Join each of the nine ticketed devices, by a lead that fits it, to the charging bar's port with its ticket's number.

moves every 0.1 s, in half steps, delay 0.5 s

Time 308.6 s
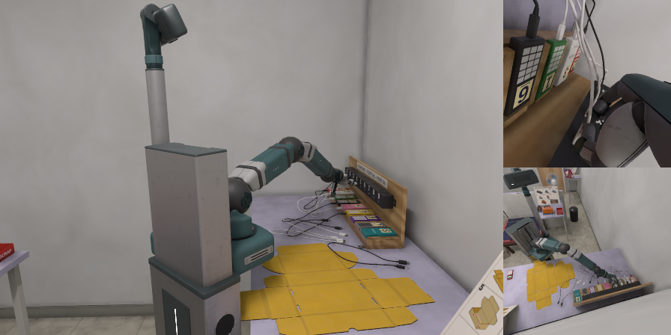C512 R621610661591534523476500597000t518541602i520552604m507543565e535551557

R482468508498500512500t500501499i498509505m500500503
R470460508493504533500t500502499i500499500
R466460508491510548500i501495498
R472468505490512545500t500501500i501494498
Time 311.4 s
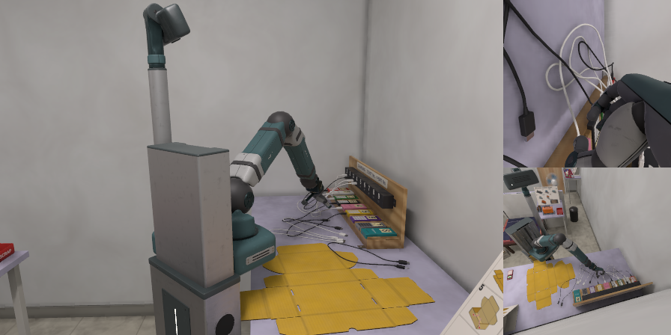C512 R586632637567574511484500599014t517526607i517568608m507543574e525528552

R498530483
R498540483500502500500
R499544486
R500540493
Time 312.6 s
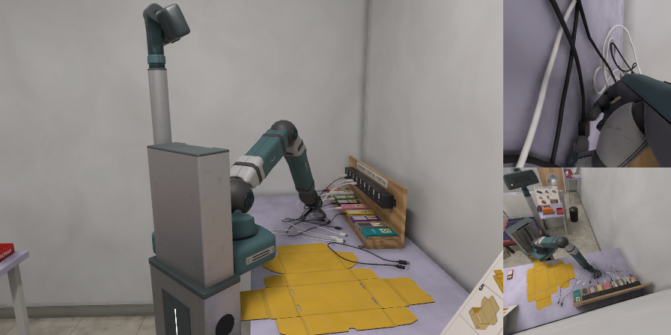C512 R585648633566574510486500599014t517526606i517568608m507543574e527536555

Rt501510497i501491497m500500497
Rt501509496i501492497m500500497
Rt502511495i502490496m500500497
Rt501512495i502489496m500500497
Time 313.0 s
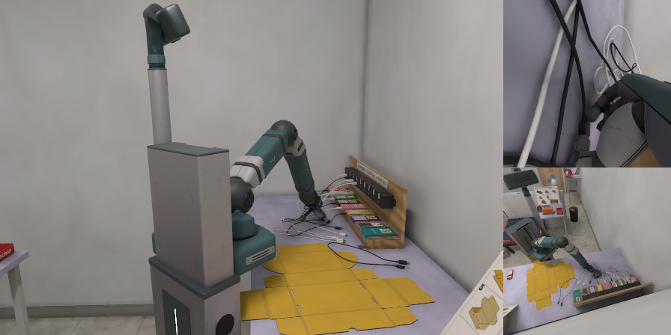C512 R584648633566574510486500599010t517528605i518563606m507543572e527536555

R500498500t501513494i502488494m500500497
R500482500i502487494m500500497
R500458500t502514493i503486493m500500497
R504434505t502515492m500501498
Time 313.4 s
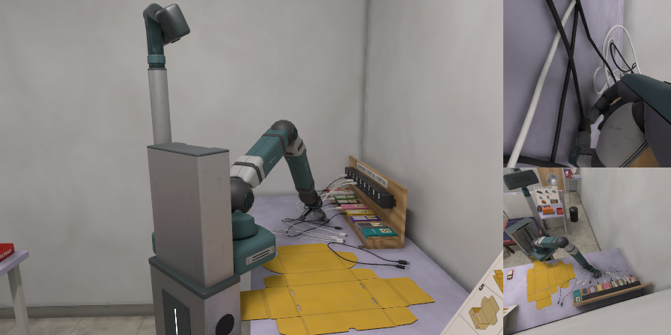C512 R584647633566574510486500599005t517532606i518560606m507543569e527536555

R511420509497500501500i502485492
R526412519t502516492m500501499
R539408529497502501500i499485491
R544410532497502501500t502516491
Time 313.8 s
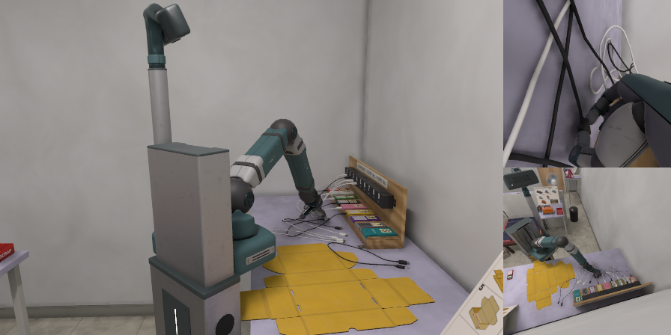C512 R584645633566574510486500599005t518532607i518560607m507543565e527535555

R544410532497502501500t502518489i502483489
R545410530497502501500t502520488i503482488
R548412530497502501500
R557432526498504499500
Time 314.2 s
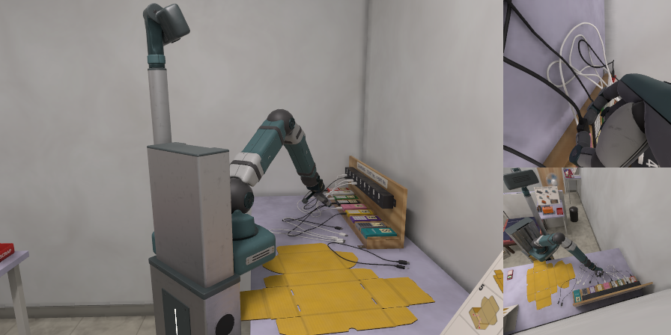C512 R588627636566575508486501599005t517532607i519560608m507545563e524526550

R565456519498504499500
R563484511498506499500
R551500504
R528504500501504498500
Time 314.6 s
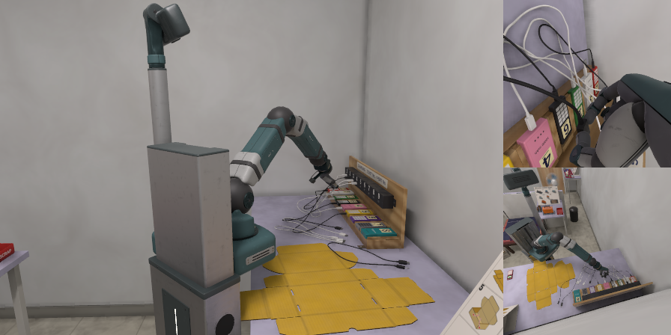C512 R598608643566575505488504599005t517532607i519560608m507545563e525524548

R510502499
hold
hold
R505522499502504504500
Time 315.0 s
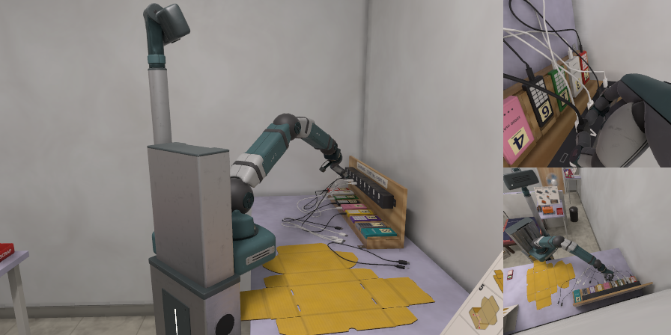C512 R611600646566575502491505599005t517532607i519560608m507545563e529530550

R512544500503508506500
R521550500504510509500
R525542501503510506500
R528524500502506504500
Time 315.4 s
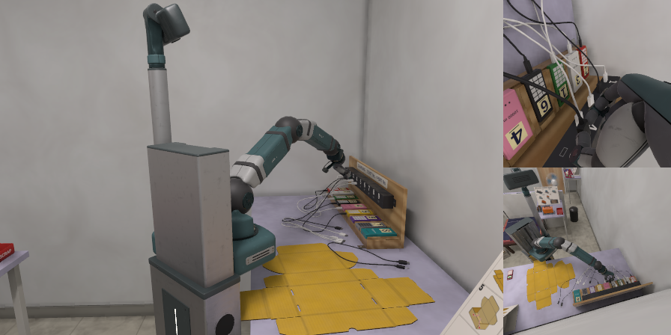C512 R613601646566575502492505600005t517532607i519560608m507545563e531532550

R525508501502504501500
R516500500500502500500
hold
hold
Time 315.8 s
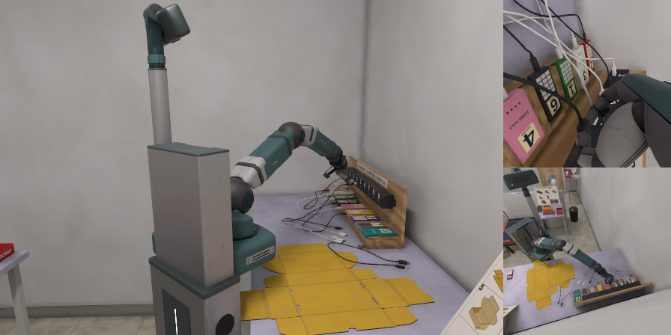C512 R616609646562578500498502600005t517532607i519560608m507545563e534537552

hold
R506500501
R511502502500502500500
R513502501
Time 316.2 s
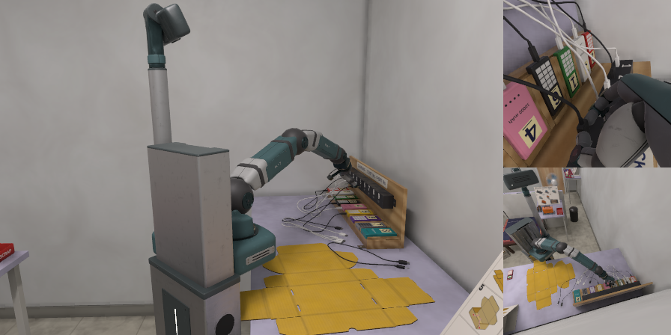C512 R620611646561579498500502600005t517532607i519560608m507545563e536543553

R513500501500502500500
R509498501
Rt500520488
hold
hold
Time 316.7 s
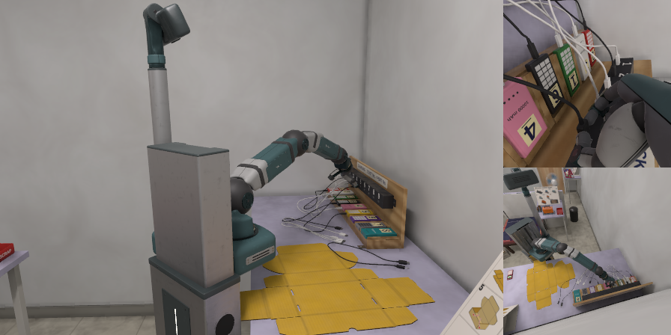C512 R622611646561579498501502600005t517532607i519560608m507545563e537544553

R511502502
R515502502500502500500
R513502501
hold
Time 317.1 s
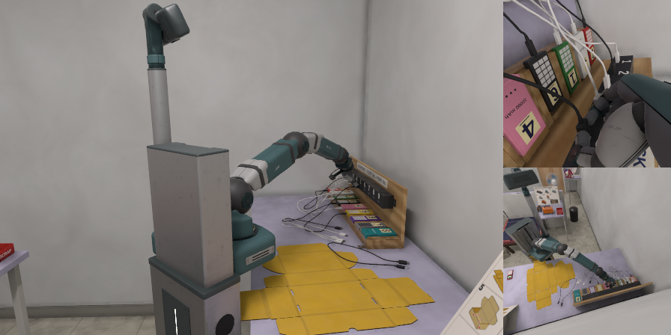C512 R623611646561579498501502600005t518532607i519560608m507545563e538546553

R506502501
hold
Rt500515491i502485491
R502502501t500505498i501495498
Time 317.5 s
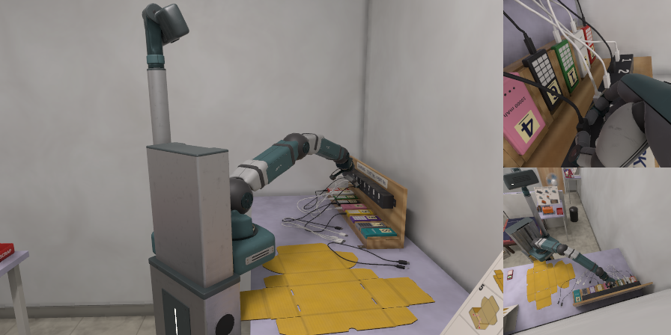C512 R624611646561579497502502600005t518532607i519560608m507545563e538547553

R500500500t499499500i499501500
R497502501t499496500i497503500
R497502501501498498500t500494502i499505500
R495502501501494489500t500496501i499504500
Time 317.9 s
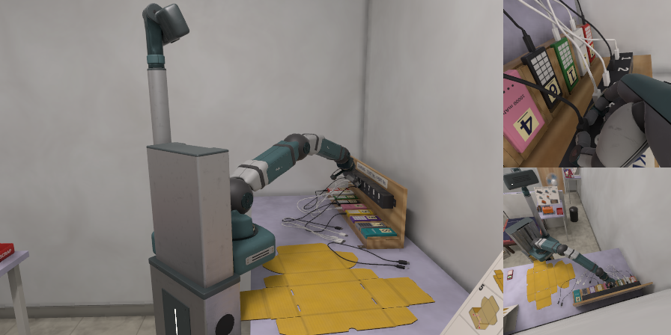C512 R624611646561579497502502600005t517532607i519560608m507545563e539548553

R490500501504486477500t500499500i499503500m500499503
R484504500506482465500m500499507
R479504500506478457500t500501499m500498507
R479506500506480453500m500500506
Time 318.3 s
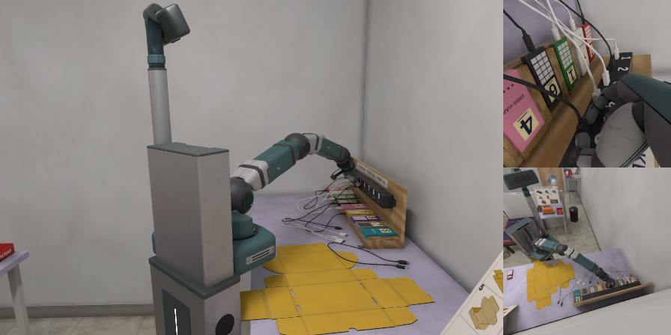C512 R624611646561579498502502600008t517530607i519561608m507545563e538547553

R479504500506482453500m500500505
R484504500504486461500
R488502500504490470500
R493502500503496483500
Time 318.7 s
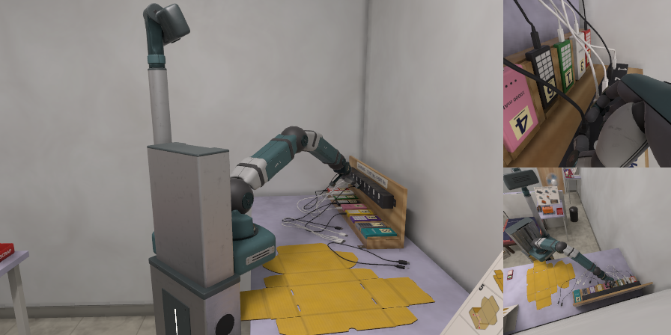C512 R622611647575565507491499600012t517527607i518565608m507543567e536541552

Rm499500501
hold
hold
Rt500506500i500495500
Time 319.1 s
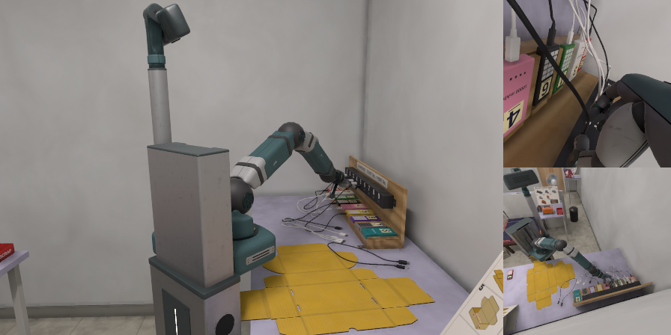C512 R619611647590539519479500598012t517528607i518565608m507543573e534537552

hold
Ri500495500
Rt501502499i501494499
hold
Rt501501500i501495500
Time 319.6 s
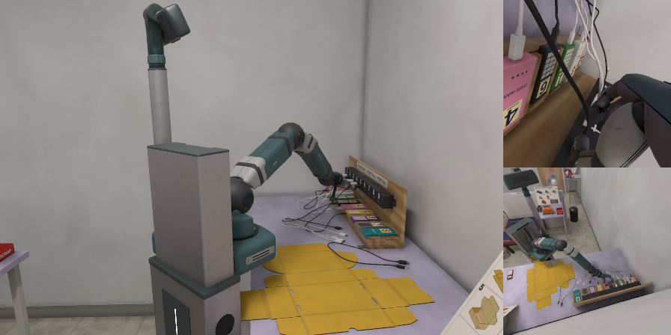C512 R618611647592534521478500597011t517528607i518565608m506543574e533538552

Rt500502500i500495500
Rt500503500i500495500
Rt500503500i501495500
Rt500504500i501495499
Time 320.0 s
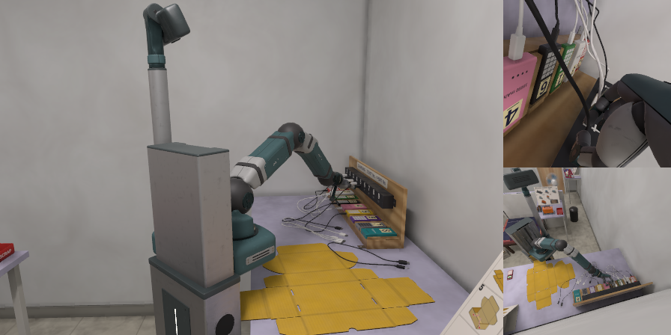C512 R618611647592534521478500597002t517534607i518558608m506543574e533538552

R504500500i501495499
R514500499t500505499
R522500499500502500500t500503498i500497498
R526500499500504500500t501508496i501493496m501500498
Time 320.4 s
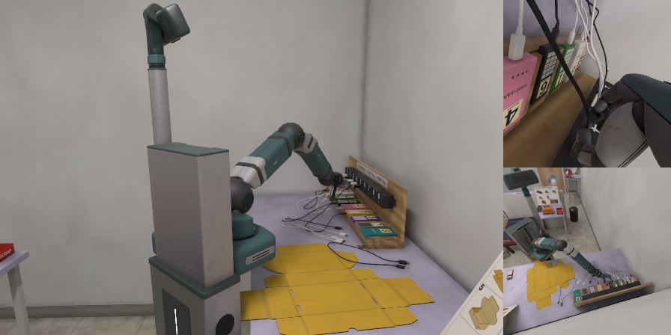C512 R618611647592534521478500597000t518536607i519553608m506543574e533538552

R531500499t501512493i502489493m501500497
R534500497t501512494m500500497
R533500498500504500500m500500497
R531500499m500500497
